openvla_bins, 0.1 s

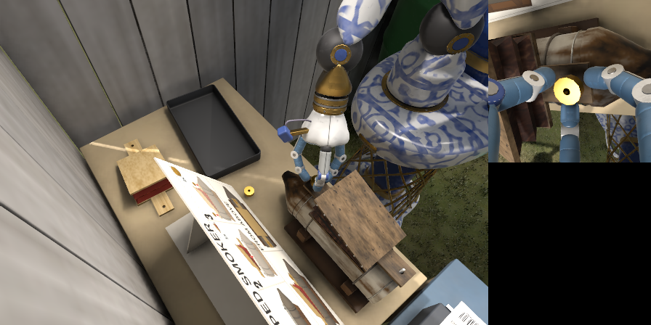R 148 33 649, -3 86 50, 9 -50 86, 29, tips 0 -22 147, 20 11 146, -19 12 147. Base. Camera 719, -1 -55 -83

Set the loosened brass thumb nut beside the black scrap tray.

128 128 128 134 144 147 36 128 128 128 128 128 128 128 128 128 128 128 128
